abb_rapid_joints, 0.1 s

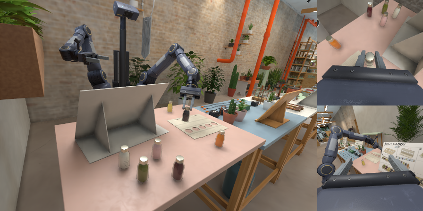R joints 15 -18 -10 128 67 79 68, 324 -156 338, 42 90 -7, 90 -43 -9, 110. L joints 19 34 9 79 21 34 111, 660 263 143, 60 -42 -68, -57 -82 0, 28. Torso joints 486. Base. Camera 1312 -148 403, -88 33 -33, 32 94 9
T_ROB_R: MoveAbsJ [14.8,-17.8,-10.3,128.3,67.1,79.0,68.1], vmax, fine, tool0;
T_ROB_R: g_MoveTo 110.0;
T_ROB_L: MoveAbsJ [19.0,34.5,9.4,79.2,20.9,33.6,111.3], vmax, fine, tool0;
T_ROB_L: g_MoveTo 28.1;
Set_torso [485.5];
Set_base [0.0,0.0,0.0];

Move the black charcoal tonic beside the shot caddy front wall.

T_ROB_R: MoveAbsJ [14.8,-17.7,-10.3,128.3,67.1,79.1,68.1], vmax, fine, tool0;
T_ROB_L: MoveAbsJ [13.0,41.5,5.9,68.3,18.7,35.9,116.6], vmax, fine, tool0;
T_ROB_L: g_MoveTo 15.5;
